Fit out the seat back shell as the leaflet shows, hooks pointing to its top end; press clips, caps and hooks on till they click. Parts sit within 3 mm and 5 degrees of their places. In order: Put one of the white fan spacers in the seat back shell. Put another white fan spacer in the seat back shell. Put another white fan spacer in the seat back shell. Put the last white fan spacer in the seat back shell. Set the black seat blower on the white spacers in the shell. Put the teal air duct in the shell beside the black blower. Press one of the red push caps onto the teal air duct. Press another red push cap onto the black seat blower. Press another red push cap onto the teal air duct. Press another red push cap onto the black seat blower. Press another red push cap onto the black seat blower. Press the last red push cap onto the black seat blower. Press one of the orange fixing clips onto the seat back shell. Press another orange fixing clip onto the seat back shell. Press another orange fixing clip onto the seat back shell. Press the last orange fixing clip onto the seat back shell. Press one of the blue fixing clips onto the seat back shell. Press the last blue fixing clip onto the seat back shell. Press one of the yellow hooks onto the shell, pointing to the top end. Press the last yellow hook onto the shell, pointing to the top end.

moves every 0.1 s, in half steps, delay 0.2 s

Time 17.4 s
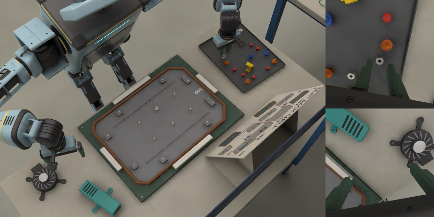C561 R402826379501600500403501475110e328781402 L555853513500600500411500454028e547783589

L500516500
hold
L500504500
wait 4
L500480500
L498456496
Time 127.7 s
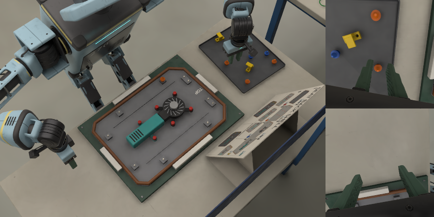C561 R403825378500600500434500575070e329782401 L567841496499600500409499459026e553777571

L608500519
L605504520
L603506518e506502463
L595514516e506500451
L583520512498500499500
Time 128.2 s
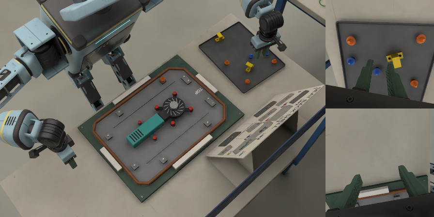C561 R403825378500600500434500575070e329781401 L596842502499600500409499459026e554779567

L557526509
L531532504
L513518499
hold
hold
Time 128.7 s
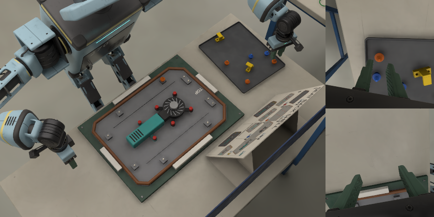C561 R403825379500600500434500575070e329781401 L612847505499600499409499459026e555782556

hold
L499518497
L499534497502500501500
L500538500
L500532500500500500475
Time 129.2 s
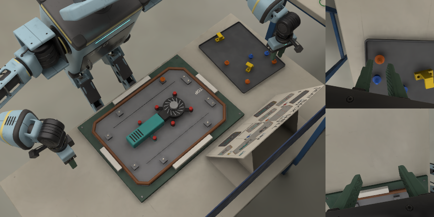C561 R403825379500600500434500575070e329781401 L612850505500600500409499459026e555782556

L500522500
L500510500
L500504500
hold
hold
hold
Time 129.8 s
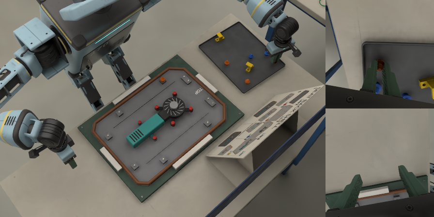C561 R403825379500600500434500575070e329781401 L612856504499600500409499459012e555786554

hold
L500480500
L497456498
L484436484
L466434468
L448450448e498466499
L434470437e501474488
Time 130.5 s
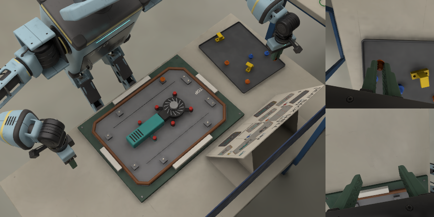C561 R403825379500600500434500575070e329781401 L610846502500600500409500459012e555782556

L427486429
L425494426500500500500
L425500426
L424500423e498492460
L423500424e497490455
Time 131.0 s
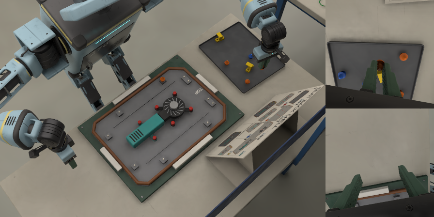C561 R403825379500600500434500575070e329781401 L591840484500600500409500459012e555777553

L423500424e495492451
L425500426
L425500426
L423500424
L423500424e483494436
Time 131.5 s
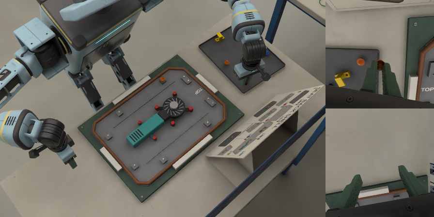C561 R403825379500600500434500575070e329781401 L570840464500600500409500459012e553776540

L425500426e479492431
L426500424e475496430
L425500426e471502428
L426500427e467504430
L430502432e464500435
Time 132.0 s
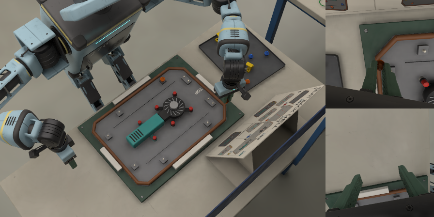C561 R403825379500600500434500575070e329782401 L550840444499600500409500459012e548775522

L437504439
L453506454
L470508470
L486504486
hold
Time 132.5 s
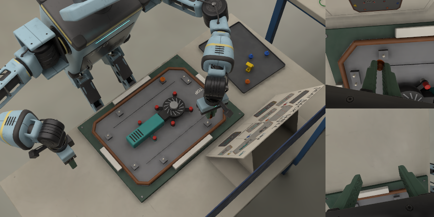C561 R403825378500600500434500575070e329781401 L534841429499600501409500459012e539776505

hold
L502512501
L502526501
L502532501
L502530501
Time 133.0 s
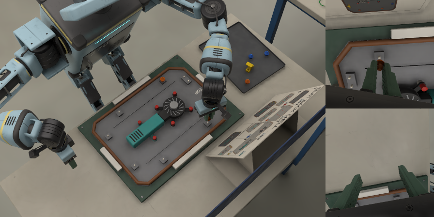C561 R403825379500600500434500575070e329781401 L533843427499600500409500459012e538777503

L500522500
L500516500
L500520500
L500526500
L500528500
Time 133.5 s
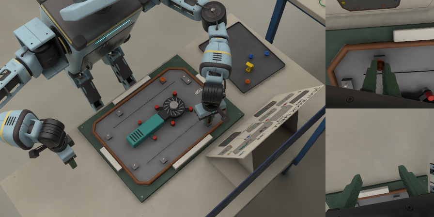C561 R403825379500600500434500575070e329781401 L533849427499600500409500459012e538781503

L500534500
L500536500
hold
L500536500
hold
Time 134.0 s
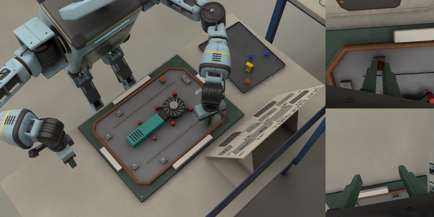C561 R403825379500600500434500575070e329781401 L533850427500600499409500459012e538782503

L500532500
L500524500e500504500
L500514500e500498500
L500504500
L500496500
R500500500
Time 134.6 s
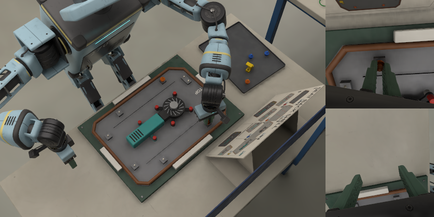C561 R403825379500600500434500575070e329782400 L533851427500600500409500459012e538781503

L500494500
hold
hold
L500494500500500500514
hold
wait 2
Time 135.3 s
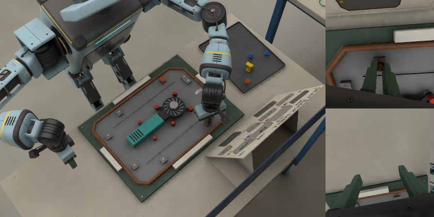C561 R403825378500600500434500575070e329782401 L533850427499600500409499459017e538781503

L500492500
L500468500
L506454521
L517460554
L528476584e546476582
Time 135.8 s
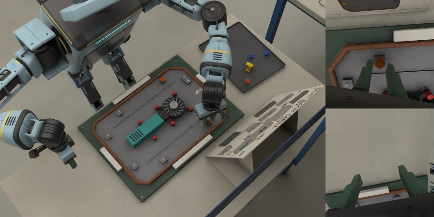C561 R403825379500600500434500575070e329782401 L533848427499600500409499459026e538779503

L535490598e546478596
L536498604
L535500603
L534504604
L535502605
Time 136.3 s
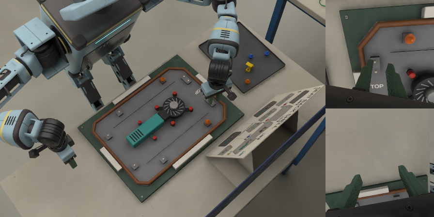C561 R403825379500600500434500575070e329781401 L540840448500600499409499459026e549773524

L535502605e514500608
L535502605e507500605
L534504604e499504605
L535506603
L534510597
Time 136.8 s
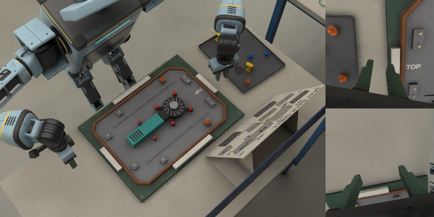C561 R403825379500600500434500575070e329782401 L549841474499600500409499459026e554774553

L530518592
L524524572
L514528543
L507524519
L503512507
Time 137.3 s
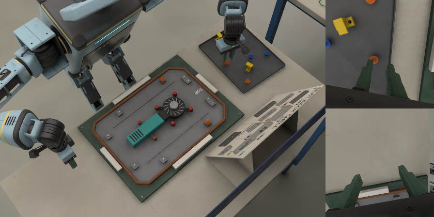C561 R403825379500600500434500575070e329781401 L558845501499600500409499459026e551779578

hold
hold
hold
L500516500
L500532500
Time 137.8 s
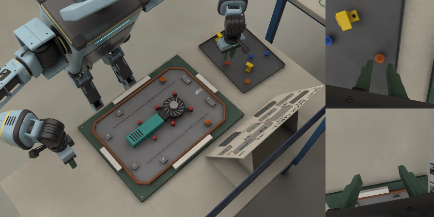C561 R403825379500600500434500575070e329781401 L559848504499600500409499459026e550780580

L500538500
L501532498500500500475
L500520500
L500510500
hold
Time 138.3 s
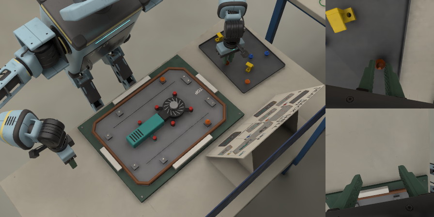C561 R403825379500600500434500575070e329781401 L559855504499600500409499459013e551782579

hold
hold
L498482499
L496458499e498484506
L480436494e498476503
L460432488
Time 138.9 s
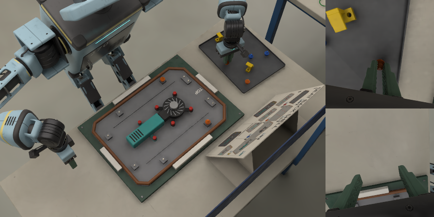C561 R403825379500600500434500575070e329781401 L559852504499600500409499459011e551782579

L436446477
L417470469
L408484465
L404494464e512482450
L401500465e511478437
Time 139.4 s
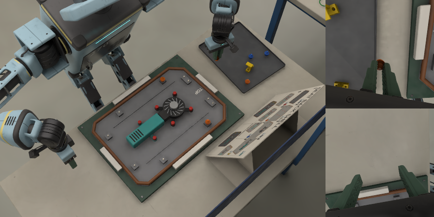C561 R403825379500600500434500575070e329781401 L543839498499600500409500459011e551777576

L402500463
L402502463
L402500463
L402500466
L401500465e490482400
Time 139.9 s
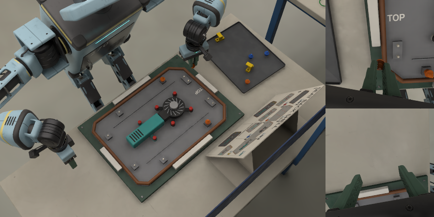C561 R403825379500600500434500575070e329781401 L517839489499600501409500459011e554773558

L401500465
L402500463
L402500463
L402500463
L402500466e450488399
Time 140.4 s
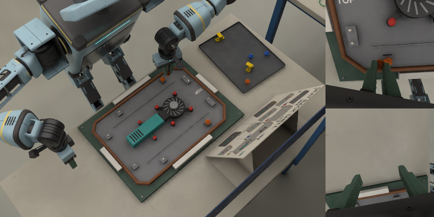C561 R403825379500600500434500575070e329782401 L490839480499600501409500459011e550769530

L404500467
L411502467
L421506471
L442506478
L463508487
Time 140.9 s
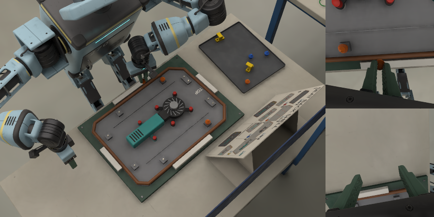C561 R403825379500600500434500575070e329781401 L465839471500600501409500459011e536768502

L482506495
L494502498
hold
hold
B500498500
B502493500
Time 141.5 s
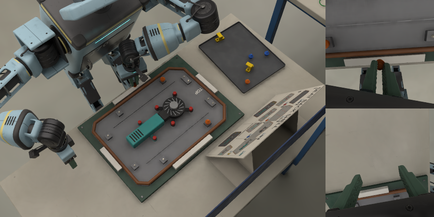C561 R403825379500600500434500575070e329781401 L458841468499600501409500459011e529769494

B505486500
B507479500
B508474500
B509470500
B510467500
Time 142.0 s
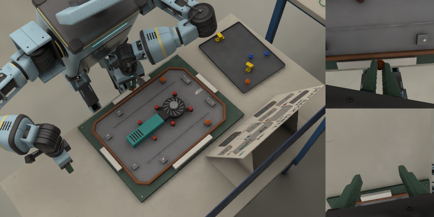C561 R400825373500600500434500575070e326781396 L454841462499600501409500459011e526769489

B511467500
B510469500
B509472500
B507477500
B505483500
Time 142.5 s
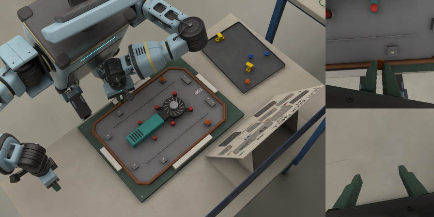C561 R391825357500600500434500575070e317781380 L445841446499600501409500459011e517769474

B503490500
hold
hold
hold
hold
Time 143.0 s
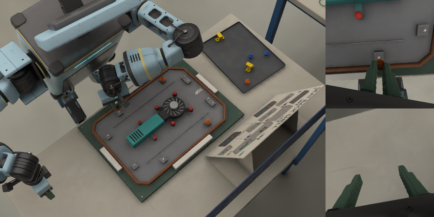C561 R387825351500600500434500575070e313781373 L441841441499600501409500459011e513769467

hold
hold
hold
L500512500
L500524500
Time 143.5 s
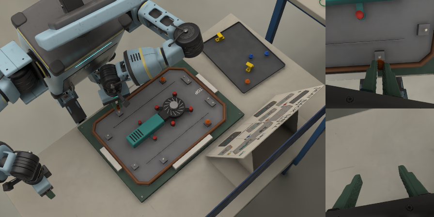C561 R387825351500600500434500575070e313781373 L442841441499600501409500459011e513769467

L500528500
L500526500
L499522502
L500516500
L500516500
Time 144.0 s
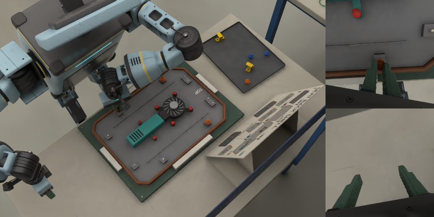C561 R387825351500600500434500575070e313781373 L442847441499600501409500459011e513772466

L500520500
L500522500
L500524500
L500526500
hold
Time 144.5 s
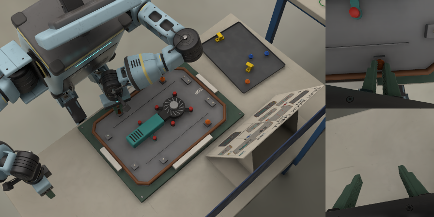C561 R387825351500600500434500575070e313781373 L442849441499600501409500459011e512775466

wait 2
L500518500
L500512500
L500504500
L500496500
hold
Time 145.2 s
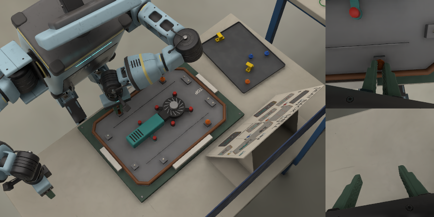C561 R387825351500600500434500575070e313781373 L442849441499600501409500459011e512775466

hold
hold
L500494500500500500515
hold
hold
hold
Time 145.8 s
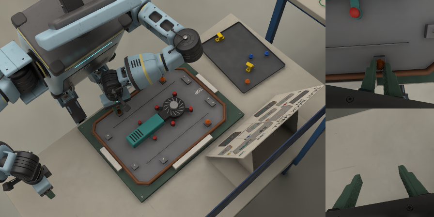C561 R387825351500600500434500575070e313781373 L442849441499600501409500459021e513775466

L500496500
L499474502
L511456505e509466516
L543452512
L575462521
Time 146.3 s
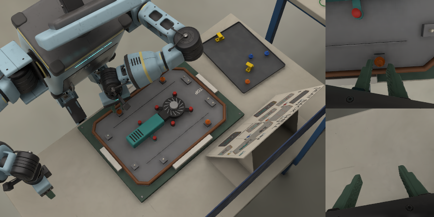C561 R387825351500600500434500575070e313781373 L441846441499600501409500459026e513773466

L598478527
L607492531
L610498530
L610500530e549504610
L609500532e538500609
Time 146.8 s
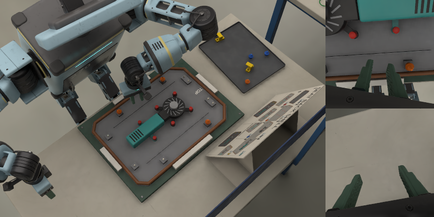C561 R387825351500600500434500575070e313781373 L462838446499600501409499459026e527768486

L609500532
L610500530
L611500531
L611500531
L610500530e500508582
